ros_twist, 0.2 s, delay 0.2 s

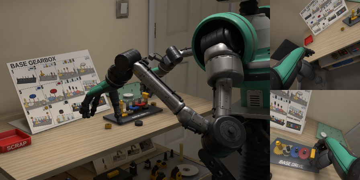R 514 -62 90, 9 26 -96, 94 -35 -1, 34, tips 15 22 124, 21 74 125, 4 67 126, -13 68 122, -28 70 109. L 315 456 174, 0 0 -100, -100 0 0, 96, tips 15 12 123, 21 -106 124, 4 -106 125, -13 -107 122, -28 -104 102. Base. Camera -413 1284 580, 57 -77 -28, -80 -59 0

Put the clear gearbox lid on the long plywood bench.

right_twist: {linear: {x: 0.000, y: 0.000, z: 0.000}, angular: {x: 0.00, y: 0.00, z: 0.00}}
right_gripper: {position: 0.030}
right_thumb: {thumb_x: 0.000, thumb_y: 0.000, thumb_z: 0.000}
right_index: {index_x: 0.000, index_y: 0.000, index_z: 0.000}
right_middle: {middle_x: 0.000, middle_y: -0.018, middle_z: -0.001}
right_ring: {ring_x: 0.000, ring_y: -0.015, ring_z: 0.000}
right_little: {little_x: 0.000, little_y: -0.015, little_z: 0.000}
left_twist: {linear: {x: 0.000, y: 0.000, z: 0.000}, angular: {x: 0.00, y: 0.00, z: 0.00}}
left_gripper: {position: 0.096}
left_thumb: {thumb_x: 0.000, thumb_y: 0.000, thumb_z: 0.000}
left_index: {index_x: 0.000, index_y: 0.000, index_z: 0.000}
left_middle: {middle_x: 0.000, middle_y: 0.000, middle_z: 0.000}
left_ring: {ring_x: 0.000, ring_y: 0.000, ring_z: 0.000}
left_little: {little_x: 0.000, little_y: 0.000, little_z: 0.000}
cmd_vel: {linear: {x: 0.000, y: 0.000}, angular: {z: 0.00}}
